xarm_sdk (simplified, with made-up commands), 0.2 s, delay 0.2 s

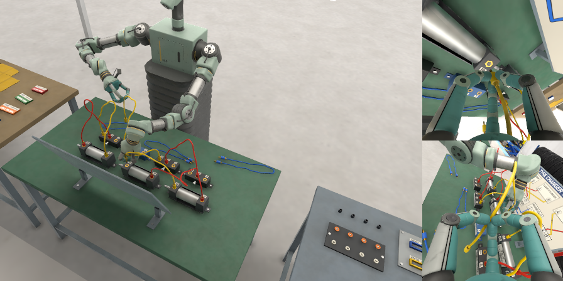R 439 -87 280, 35 87 -34, 93 -37 0, 1, tips 0 -14 133, 6 3 134, -5 2 133. L 649 70 120, 8 -33 -94, 96 -23 16, 9, tips 0 14 146, 9 -5 145, -12 -7 146. Base. Camera 1335 811 1234, -64 -28 -71, -45 89 6
right.set_servo_cartesian([439.3, -87.1, 280.4, -179.7, -70.2, 67.8])
right.set_gripper_position(8)
right.move_thumb(0.0, -13.8, 133.4)
right.move_index(6.1, 2.8, 133.6)
right.move_middle(-5.2, 2.2, 133.2)
left.set_servo_cartesian([648.9, 69.8, 119.9, 170.4, 17.5, 73.6])
left.set_gripper_position(54)
left.move_thumb(0.0, 13.9, 145.6)
left.move_index(8.6, -5.5, 145.3)
left.move_middle(-11.7, -6.7, 146.3)
base.move(0.0, 0.0, 0.0)

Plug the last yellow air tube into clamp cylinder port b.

right.set_servo_cartesian([439.2, -87.1, 280.5, -179.8, -70.2, 67.9])
right.set_gripper_position(0)
right.move_thumb(0.0, -9.0, 130.3)
right.move_index(-0.8, -0.1, 128.7)
right.move_middle(1.0, -0.4, 128.5)
left.set_servo_cartesian([650.9, 68.8, 105.2, 170.4, 17.5, 73.6])
left.set_gripper_position(134)
left.move_thumb(-1.0, -13.1, 128.6)
left.move_index(-14.4, 9.6, 127.3)
left.move_middle(18.3, 19.3, 116.3)
base.move(0.0, 0.1, 0.0)
